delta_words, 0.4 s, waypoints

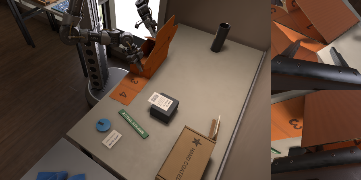R 47 821 868, 41 87 -26, 51 1 86, 2. L 145 752 1103, 38 49 -78, 37 70 61, 93. Base. Camera 884, 1 76 65, 100 -1 0

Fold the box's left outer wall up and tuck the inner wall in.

R down 5 near 5 tipnear 1 ccw 1 tipleft 1 close 2 L right 5 down 7 near 25 tipaway 19 cw 2 tipright 8 close 7 B500500500
